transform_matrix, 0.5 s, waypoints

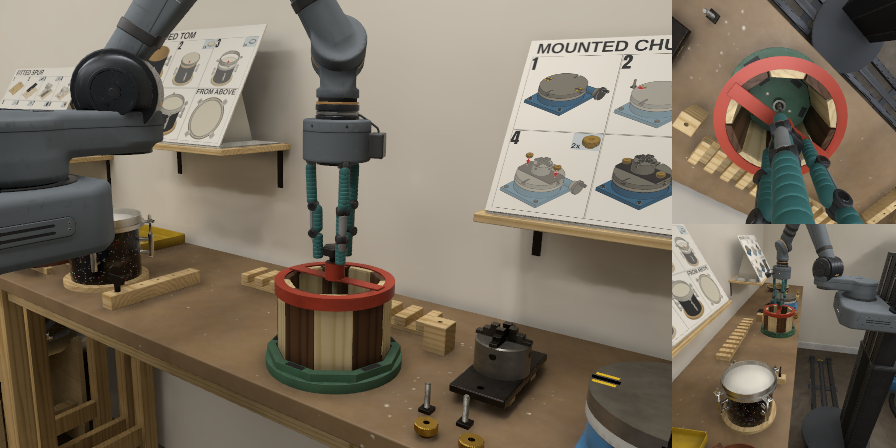R 437 -200 182, 0 0 -100, -99 12 0, 38. Base. Camera -251 -704 414, 79 58 -22, 59 -81 1
matrix: -0.120 -0.993 0.001 0.437 -0.993 0.120 0.003 -0.200 -0.003 -0.001 -1.000 0.182; gripper: 0.038
base: 0.000 0.000 0.000

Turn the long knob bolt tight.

matrix: -0.964 -0.265 -0.006 0.437 -0.265 0.964 0.003 -0.200 0.005 0.004 -1.000 0.181; gripper: 0.028
